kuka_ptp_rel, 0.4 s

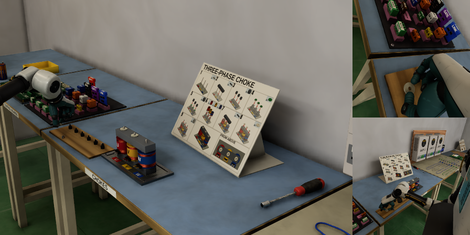R joints 2 9 100 24 -68 -25, 445 -234 34, 0 0 -100, 91 42 0, 8, tips 17 31 106, 18 62 108, 6 45 62, -10 43 56, -22 42 50. Torso joints 447. Base. Camera -654 -1461 663, 78 51 -35, 54 -84 -1

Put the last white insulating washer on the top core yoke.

PTP_REL {A1 -2.45, A2 10.93, A3 5.21, A4 6.18, A5 -0.21, A6 8.98}
GRIP(0.0)
